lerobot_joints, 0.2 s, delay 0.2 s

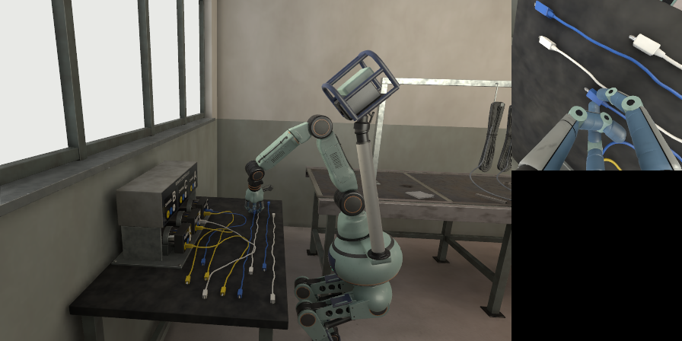R joints -4 6 113 -32 53 -65, 425 -71 25, 1 -41 -91, 0 91 -41, 19, tips 0 29 102, 13 1 148, -11 1 148. Torso joints 45. Base. Camera 343 1421 599, 5 -97 -24, -100 -6 3
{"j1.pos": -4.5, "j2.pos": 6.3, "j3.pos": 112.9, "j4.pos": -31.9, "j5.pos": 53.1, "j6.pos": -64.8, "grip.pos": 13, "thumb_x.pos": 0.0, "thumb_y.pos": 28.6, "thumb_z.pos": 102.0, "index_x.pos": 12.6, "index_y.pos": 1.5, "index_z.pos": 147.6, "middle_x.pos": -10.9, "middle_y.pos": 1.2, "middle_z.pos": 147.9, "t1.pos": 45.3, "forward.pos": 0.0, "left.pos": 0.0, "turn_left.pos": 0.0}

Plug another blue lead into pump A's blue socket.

{"j1.pos": -7.7, "j2.pos": 2.3, "j3.pos": 107.5, "j4.pos": -30.6, "j5.pos": 58.7, "j6.pos": -75.8, "grip.pos": 3, "thumb_x.pos": 0.0, "thumb_y.pos": 28.6, "thumb_z.pos": 101.9, "index_x.pos": -4.8, "index_y.pos": -1.3, "index_z.pos": 139.5, "middle_x.pos": 6.1, "middle_y.pos": -0.8, "middle_z.pos": 140.3, "t1.pos": 45.3, "forward.pos": 0.0, "left.pos": 0.0, "turn_left.pos": 0.0}
